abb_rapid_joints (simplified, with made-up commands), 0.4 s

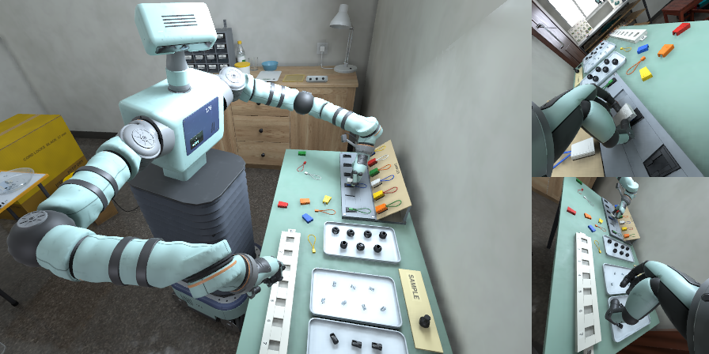R joints 53 90 -44 96 139 -69 -30, 503 -361 162, 1 0 -100, 50 87 1, 15, tips 14 20 91, 14 59 91, 5 36 62. L joints 64 46 -49 60 130 -85 -35, 583 204 31, -15 -4 -99, -23 97 0, 9, tips 15 -24 91, 15 -52 92, 5 -38 53. Torso joints 204. Base. Camera 659 -618 688, -37 69 -62, 90 42 -6
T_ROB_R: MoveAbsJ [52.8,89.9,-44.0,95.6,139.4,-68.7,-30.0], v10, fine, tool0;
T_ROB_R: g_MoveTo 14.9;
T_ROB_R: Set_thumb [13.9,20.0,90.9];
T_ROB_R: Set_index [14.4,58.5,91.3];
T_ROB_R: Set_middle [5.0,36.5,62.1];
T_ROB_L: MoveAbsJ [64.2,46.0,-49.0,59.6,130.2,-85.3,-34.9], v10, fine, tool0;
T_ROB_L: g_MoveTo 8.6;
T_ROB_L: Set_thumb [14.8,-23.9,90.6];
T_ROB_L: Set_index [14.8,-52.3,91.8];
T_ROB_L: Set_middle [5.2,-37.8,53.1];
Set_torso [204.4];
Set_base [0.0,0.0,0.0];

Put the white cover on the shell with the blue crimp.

T_ROB_R: g_MoveTo 15.1;
T_ROB_R: Set_thumb [13.9,19.4,90.9];
T_ROB_R: Set_middle [5.0,36.5,62.2];
T_ROB_L: MoveAbsJ [63.6,44.9,-48.8,58.0,129.9,-85.2,-36.6], v30, fine, tool0;
T_ROB_L: g_MoveTo 0.0;
T_ROB_L: Set_thumb [15.5,-34.4,86.0];
T_ROB_L: Set_index [16.9,-41.2,86.3];
T_ROB_L: Set_middle [5.2,-37.8,53.0];
Set_base [0.1,0.2,0.0];
